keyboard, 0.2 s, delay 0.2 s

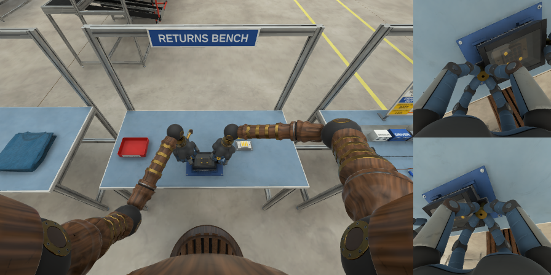R 77 942 482, -17 99 0, 38 6 -92, 20, tips 0 -21 178, 18 0 177, -1 18 177, -21 -1 179. L -106 941 481, 17 99 0, 90 -15 40, 20, tips 0 22 178, 19 0 177, -1 -18 176, -20 1 177. Base. Camera 1025, 0 83 56, 100 0 0

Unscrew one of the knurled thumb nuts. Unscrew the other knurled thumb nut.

R> a1 r1 i1 q7 z4 thumb 0 -3 0 index 1 0 0 middle 0 1 0 ring -3 0 -1 L> a1 f1 s1 k1 q7 thumb 0 1 1 index 1 0 0 ring -1 0 -1
